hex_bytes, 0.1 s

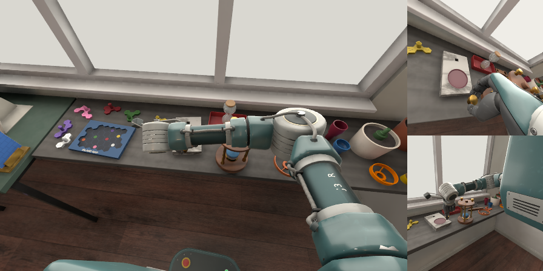R -71 543 351, 0 100 0, 55 0 84, 19, tips 15 29 124, 24 63 125, 6 63 125, -10 41 57, -22 41 52. Base. Camera 660, 0 80 60, 100 0 0

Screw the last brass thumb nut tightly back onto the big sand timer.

7CE8107A080E817600F52800800800800800800800800800800800800800800800800800800
